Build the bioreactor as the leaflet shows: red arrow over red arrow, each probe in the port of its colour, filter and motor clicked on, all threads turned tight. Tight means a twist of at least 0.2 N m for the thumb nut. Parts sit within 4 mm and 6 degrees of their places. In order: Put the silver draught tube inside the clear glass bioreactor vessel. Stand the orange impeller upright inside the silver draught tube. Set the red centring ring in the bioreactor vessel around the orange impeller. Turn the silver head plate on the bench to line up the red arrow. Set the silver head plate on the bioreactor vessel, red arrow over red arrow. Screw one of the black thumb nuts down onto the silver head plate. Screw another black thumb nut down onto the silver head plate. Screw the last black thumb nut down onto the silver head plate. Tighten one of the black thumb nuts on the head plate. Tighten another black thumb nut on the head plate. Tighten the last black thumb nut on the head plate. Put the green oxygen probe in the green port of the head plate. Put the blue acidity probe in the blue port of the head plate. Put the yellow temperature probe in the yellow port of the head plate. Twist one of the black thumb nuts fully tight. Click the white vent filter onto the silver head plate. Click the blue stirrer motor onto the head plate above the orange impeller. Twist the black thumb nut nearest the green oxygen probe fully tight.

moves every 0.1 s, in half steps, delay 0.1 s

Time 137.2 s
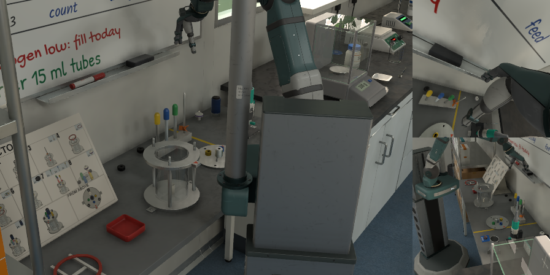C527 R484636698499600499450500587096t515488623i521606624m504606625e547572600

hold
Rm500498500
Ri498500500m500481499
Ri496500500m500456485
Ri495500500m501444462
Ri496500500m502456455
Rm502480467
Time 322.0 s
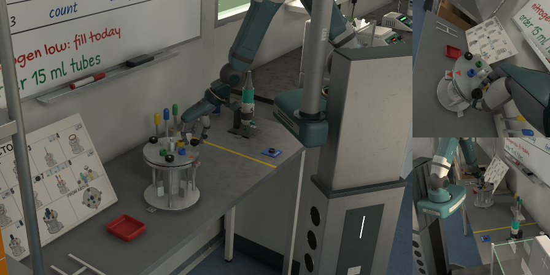C527 R494689623498600506403500477017t515524624i515570626m507543574e563559636

R503500493529458511500
R505502495529458513500
R505500495528458517500
R507502495528460519500
R507502496527464521500
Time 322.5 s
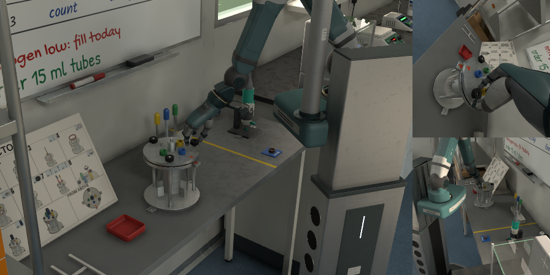C527 R494689623480594528418500443017t515524624i515570626m507543574e563559635

R510502498522470520500
R527502501515480513500
R541502502
R521500504
R495500507500504498500i501496499
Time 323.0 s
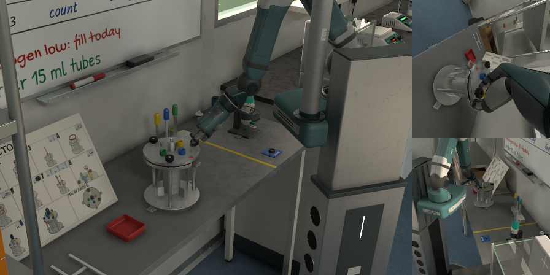C527 R499689623464586535430500428020t515524624i514575626m507543574e564558633

R478500514500506498500i501493498
R478500521500508500500i501493498
R487500529500508500500i500493498
R491500526500508500500i500493499
R475500495500500500500i500492499
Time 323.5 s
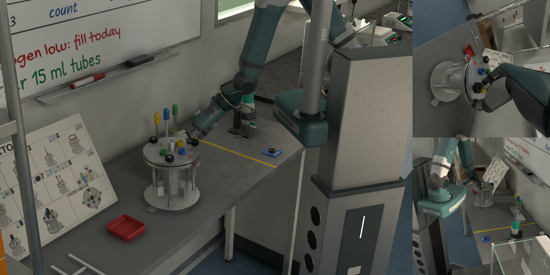C527 R495689627465586537427500431019t515524624i515573625m507543574e562559635

R458500463500494500500
R474500460500492500500i500498500
R506500476i500503501
R526500485498496500500t502502500
R527500480500496500500t505504500
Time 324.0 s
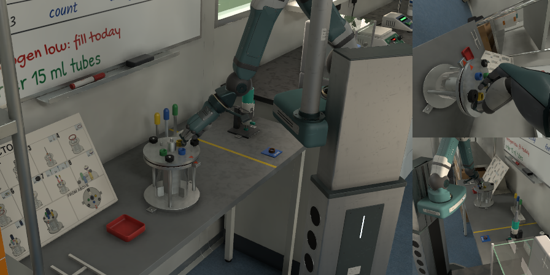C527 R491689622464586535430500428020t511520624i515568625m507543574e561560633

R515498473500494500500t506506500
R509498476500494500500t507509500i500501500
R524500506500502500500t506513499
R540500537500508500500t504514498
R526500540500510500500t501508499
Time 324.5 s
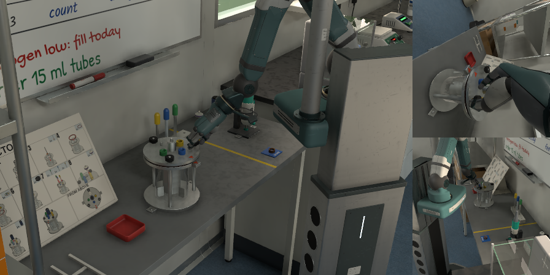C527 R496689618463586534433500426020t517521625i515569625m507543574e563559632

R496500523t498499500
R476502515500506500500t497496501
R474502524500506500500i499497500
R484500532500508500500i499496500
R496500533500508500500
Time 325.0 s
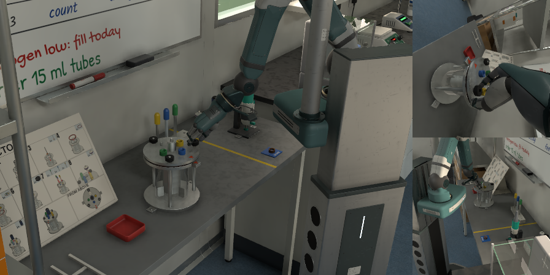C527 R495689625465586536428500430018t516525625i515573626m507543574e563559634

R500500522i500494499
Ri501494499
Ri501494499
Ri501494499
hold
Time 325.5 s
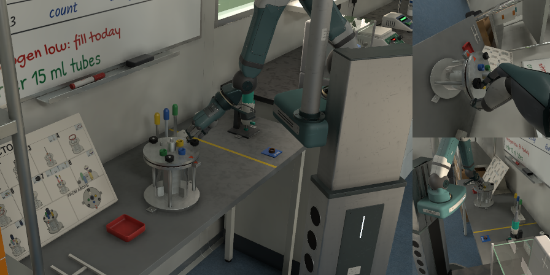C527 R495689629466586537426500433018t515524625i515571626m507543574e562559636

hold
Ri501494499
hold
R494500491
R471500467500494498500i500495499
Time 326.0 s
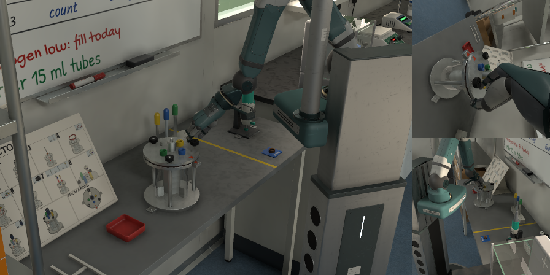C527 R495689629466586537426500433017t515524625i515570625m507543574e562559636

R460500451500490500500
R482500461500492500500i500502500
R514500479500494500500i500504501
R527498482500496500500t502504499
R524498477500494500500t504505499
